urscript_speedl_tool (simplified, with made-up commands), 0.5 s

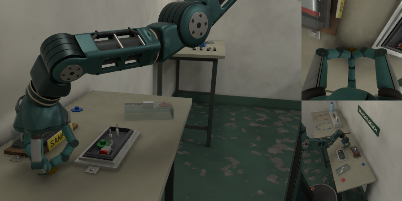R -208 309 480, 0 100 0, 91 0 -42, 5, tips 0 -11 136, 10 6 136, -9 5 136. Base. Camera 315, 0 32 95, 100 -1 0

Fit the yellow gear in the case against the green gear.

speedl(in_tool([0.004, 0.003, -0.013, 0.00, 0.00, 0.00]), a=5)
rq_move(254)
set_thumb([0.000, 0.002, -0.002])
set_index([-0.003, -0.001, -0.003])
set_middle([0.004, -0.002, -0.003])
set_base([0.000, 0.000, 0.000])
